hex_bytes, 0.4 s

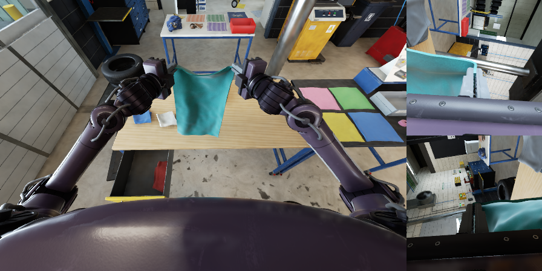R 115 287 461, -34 16 92, 0 98 -18, 2. L -107 287 461, 33 17 93, 0 -98 18, 3. Base. Head 0 58. Camera 1638, 0 85 53, 100 0 0

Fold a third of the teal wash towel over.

78B98B6247327FB84EFFF75B6746378D27EE7AAFF3800800800800800
